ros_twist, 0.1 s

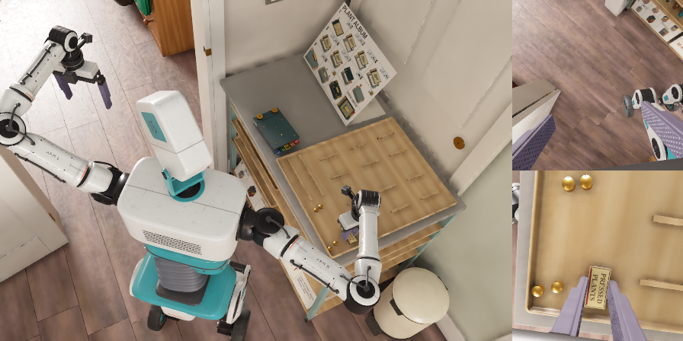R 231 -512 19, 1 0 -100, 64 -77 0, 29. L 324 432 313, 0 0 -100, 0 -100 0, 128. Base. Camera -485 -298 1476, 51 10 -85, 26 -97 4

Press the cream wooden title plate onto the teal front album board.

right_twist: {linear: {x: 0.019, y: 0.012, z: 0.110}, angular: {x: 0.00, y: 0.00, z: 0.00}}
right_gripper: {position: 0.001}
left_twist: {linear: {x: 0.000, y: 0.000, z: 0.000}, angular: {x: 0.00, y: 0.00, z: 0.00}}
left_gripper: {position: 0.128}
cmd_vel: {linear: {x: 0.000, y: 0.000}, angular: {z: 0.00}}
